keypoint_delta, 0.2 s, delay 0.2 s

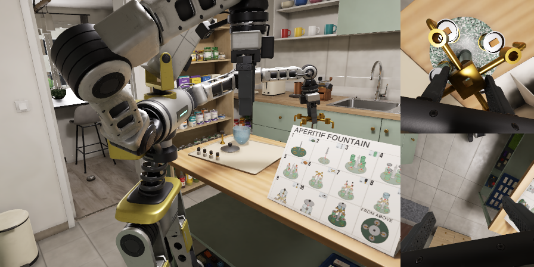R 84 93 503, 0 100 0, 23 0 97, 110. L 486 310 1172, 14 99 -2, -13 0 -99, 56. Base. Camera 555, -1 29 96, 100 5 0

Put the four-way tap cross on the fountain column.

R499500500 L501503500499501506496500497 B500500500
